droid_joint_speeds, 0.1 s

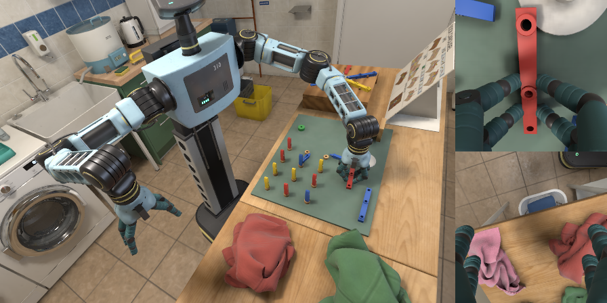R joints -51 85 69 114 -86 108 110, 361 -441 257, 0 0 -100, 0 100 0, 112, tips 19 -66 131, 19 66 131, -19 66 131, -19 -66 131. L joints 73 24 -88 58 -101 77 53, 580 174 23, 0 0 -100, 95 31 0, 10, tips 19 10 130, 19 -16 131, -19 -14 131, -19 12 131. Torso joints 724. Base. Camera 796 -450 776, -62 40 -68, 67 71 -19

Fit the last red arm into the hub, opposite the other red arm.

[0.00, 0.00, 0.00, 0.00, 0.00, 0.00, 0.00, 0.00, 0.000, 0.000, 0.000, 0.000, 0.000, 0.000, 0.000, 0.000, 0.000, 0.000, 0.000, 0.000, 0.00, 0.00, 0.00, 0.00, 0.00, 0.00, 0.00, 1.00, 0.000, 0.017, 0.009, 0.000, 0.000, 0.000, 0.000, 0.000, 0.000, 0.000, 0.000, 0.000, 0.000, 0.000, 0.000, 0.00]
